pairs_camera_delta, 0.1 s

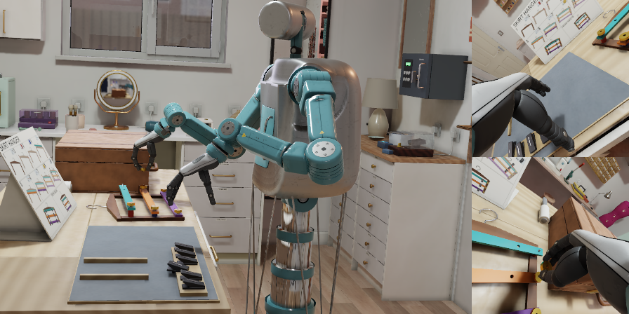R -330 37 2330, -5 99 15, -96 -9 27, 17, tips 14 31 124, 23 62 125, 6 64 125. L -122 121 1806, -5 99 15, 99 3 16, 96, tips 15 12 123, 21 -106 124, 4 -106 125. Base. Camera 530, 5 -99 -15

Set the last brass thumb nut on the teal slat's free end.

R: position x=+0 y=+0 z=-2 rotation rx=+0.2 ry=+0.1 rz=+0.1 grip=-15 thumb thumb_x=+0 thumb_y=+11 thumb_z=-3 index index_x=-1 index_y=-5 index_z=-2 middle middle_x=+0 middle_y=-6 middle_z=-2 | L: position x=+0 y=+1 z=-2 rotation rx=+0.2 ry=+0.0 rz=+0.0 | base forward=+0 left=+1 turn_left=+0.0
